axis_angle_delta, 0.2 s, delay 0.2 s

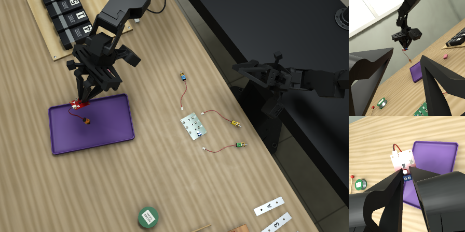R 661 -123 970, 61 24 -75, 13 -97 -21, 9. L 297 16 984, 82 -53 22, -20 -62 -76, 40. Camera 652 231 1661, -21 -27 -94, -85 53 4

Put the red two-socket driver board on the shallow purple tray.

right position: 3.9 -0.8 -3.1; rotation: -0.38 -0.92 0.04 13.6; gripper: 0.0
left rotation: -0.24 0.81 -0.54 0.1
